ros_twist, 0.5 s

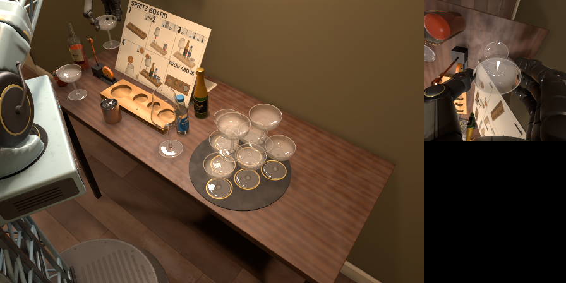R 431 786 183, 9 -14 -99, 83 56 -1, 81, tips 0 -50 177, 30 43 179, 0 54 179, -30 47 179. Base. Camera 223 -586 832, 32 61 -72, 89 -46 0

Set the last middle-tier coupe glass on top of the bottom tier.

twist: {linear: {x: -0.030, y: -0.131, z: 0.169}, angular: {x: 0.00, y: 0.00, z: 0.00}}
gripper: {position: 0.066}
thumb: {thumb_x: 0.000, thumb_y: 0.000, thumb_z: 0.000}
index: {index_x: 0.000, index_y: 0.000, index_z: 0.000}
middle: {middle_x: 0.000, middle_y: 0.000, middle_z: 0.000}
ring: {ring_x: 0.000, ring_y: 0.000, ring_z: 0.000}
cmd_vel: {linear: {x: 0.000, y: 0.000}, angular: {z: 0.000}}
